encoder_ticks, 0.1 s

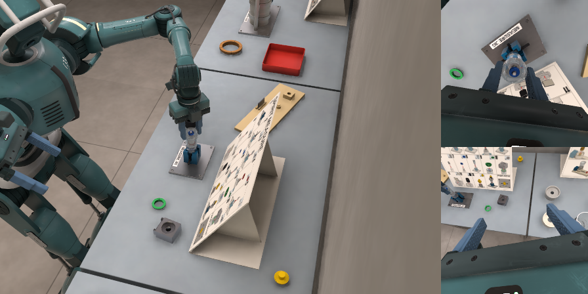R joints 70 127 -22 139 -54 64 11, 285 -323 343, 72 17 -67, 29 -95 8, 110. L joints 99 29 -94 95 -82 89 -161, 471 96 121, 1 0 -100, 73 69 0, 41. Torso joints 360. Base. Camera 818 -903 1092, -18 69 -70, 97 25 1
2841,3494,1798,3634,1437,2772,2173,110,3177,2378,974,3126,1114,3062,213,41,360,0,0,2048

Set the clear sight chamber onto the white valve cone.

2841,3494,1797,3634,1438,2773,2172,110,3178,2377,972,3128,1111,3062,218,56,360,0,0,2048
